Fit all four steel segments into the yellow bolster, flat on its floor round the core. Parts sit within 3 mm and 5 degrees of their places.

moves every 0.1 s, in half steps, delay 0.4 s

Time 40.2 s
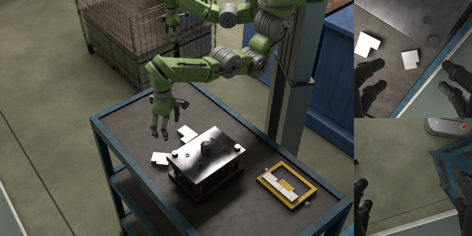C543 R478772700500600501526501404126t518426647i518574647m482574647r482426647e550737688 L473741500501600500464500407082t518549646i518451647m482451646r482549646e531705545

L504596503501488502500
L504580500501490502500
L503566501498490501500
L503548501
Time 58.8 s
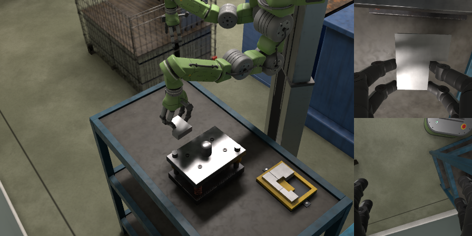C543 R478772700500600501526501404126t518426647i518574647m482574647r482426647e549738688 L483755521500600501424501435040t518527646i518471646m482471646r482527646e544718561

L571470425496500500500
L585480431496502500500e533498473
L592488439
L593490441
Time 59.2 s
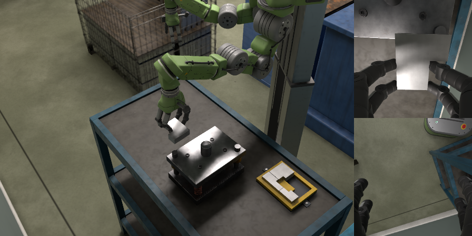C543 R478772700500600501526501404126t518426647i518574647m482574647r482426647e550738688 L483741503501600501423501436040t518527646i518471646m482471646r482527646e538704549

L591490442496502497500
L591492442
L590492440
L592492439
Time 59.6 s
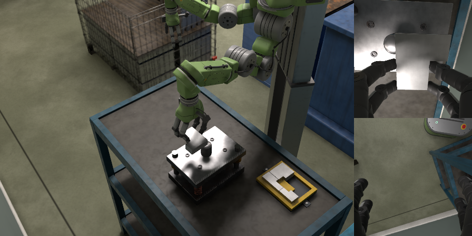C543 R479772700500600501526501404126t518426647i518574647m482574647r482426647e550738688 L499738487500600500422500437040t518527646i518471646m482471646r482527646e546703543

L593492441497502499500
L593490441
L592492443
L593492445496502497500
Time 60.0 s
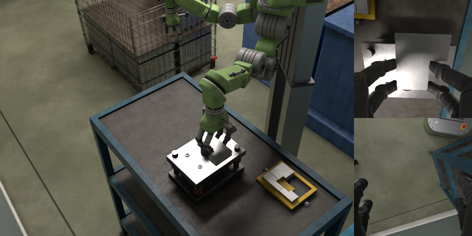C543 R478772700500600501526501404126t518426647i518574647m482574647r482426647e549738688 L519738473500600500422500438040t518527646i518471646m482471646r482527646e554701537

L595500453
L597512466
L595530492
L593544516495502498500
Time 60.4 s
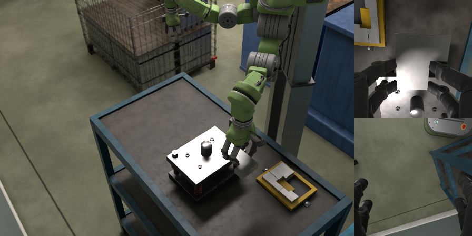C543 R479772700500600501526501404126t518426647i518574647m482574647r482426647e549738688 L538739459500600500421500439040t518527646i518471646m482471646r482527646e562700529

L582554538
L573558551
L569562556
L566562555499502498500
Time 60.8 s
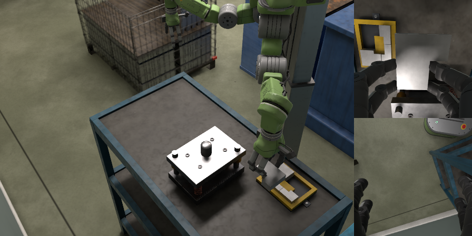C543 R479772700500600501526501404126t518426647i518574647m482574647r482426647e549738688 L558743451501600500421500439040t518527646i518471646m482471646r482527646e571702525

L564562552
L560560547
L549554540
L537544530499502498500
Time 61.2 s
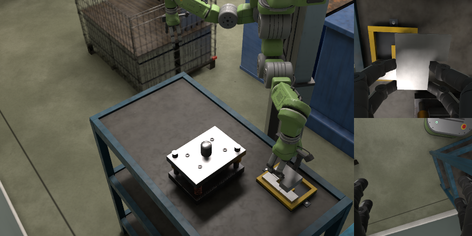C543 R479772700500600501526501404126t518426647i518574647m482574647r482426647e549738688 L575757460501600498420499440040t518527646i518471646m482471646r482527646e579715536

L521534518
L510524510
L503512505
L502500504
